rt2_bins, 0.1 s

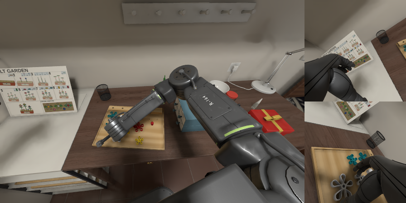R 460 51 62, 0 -1 -100, 98 22 0, 63, tips 13 1 105, 20 77 105, 6 77 105, -8 34 56, -18 33 50. L 459 337 353, 0 0 -100, -100 0 0, 81, tips 13 10 103, 18 -89 104, 3 -90 105, -11 -90 102, -24 -88 86. Base. Head -21 46. Camera 129 -26 594, 65 -25 -72, -35 -93 0

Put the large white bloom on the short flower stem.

0 128 128 128 128 128 128 55 128 128 128 128 128 128 128 128 128 128 128 128 128 128 128 128 128 128 128 128 128 0 128 128 128 128 128 128 128 128 128 128 128 128 128 128 128 128 128 128 128 128
